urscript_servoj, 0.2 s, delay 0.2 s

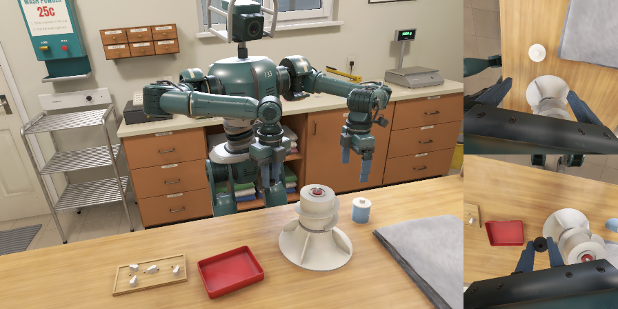R joints 103 28 -102 93 -79 84 -132, 479 -100 1069, 0 -1 -100, -26 96 -1, 25. L joints 79 35 -71 92 81 -103 -49, 497 168 1055, 0 1 -100, 97 -22 -1, 110. Torso joints 469. Base. Camera 1155 -410 1508, -87 26 -43, 32 95 -7
servoj([1.8045, 0.4840, -1.7836, 1.6184, -1.3701, 1.4678, -2.3083]) # right
rq_move(197) # right
servoj([1.3764, 0.6144, -1.2360, 1.6037, 1.4143, -1.8036, -0.8508]) # left
rq_move(0) # left
set_torso([0.469])
set_base([0.000, 0.000, 0.0000])

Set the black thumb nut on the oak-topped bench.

servoj([1.7630, 0.7736, -1.8654, 1.8728, -1.4848, 1.3899, -2.3380]) # right
rq_move(254) # right
servoj([1.4902, 0.3514, -1.2913, 1.3921, 1.4443, -1.8083, -1.3614]) # left
